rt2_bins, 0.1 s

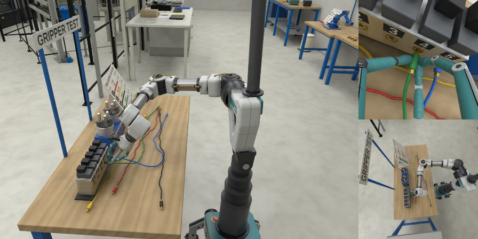R 653 -45 59, 56 -20 -80, -26 -96 6, 5, tips 0 -19 197, 4 2 200, -3 3 199. Base. Camera 386 1064 917, -6 -87 -49, -100 6 1

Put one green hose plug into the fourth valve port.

0 129 128 128 128 128 128 161 128 131 126 125 126 124 132 126 124 128 128 128
